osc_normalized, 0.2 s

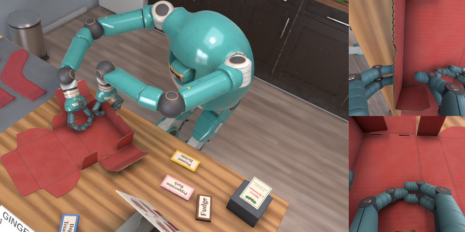R 601 -63 9, 6 61 -79, 100 2 9, 0, tips 0 -7 128, 12 3 130, -12 1 127. L 489 -61 53, -1 -1 -100, 100 1 -1, 33, tips 0 22 129, 12 -28 131, -12 -28 131. Base. Camera 1001 817 1128, -50 -48 -72, -77 63 12

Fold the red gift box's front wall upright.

[0.000, 0.000, 0.000, 0.000, 0.000, 0.000, 1.00, 0.000, 0.000, 0.000, 0.000, 0.000, 0.000, 0.000, 0.000, 0.000, -0.025, 0.002, 0.001, 0.002, 0.077, -0.001, 0.51, 0.000, -0.006, 0.000, 0.000, 0.000, 0.000, 0.000, 0.000, 0.000, 0.000, 0.000, 0.000]
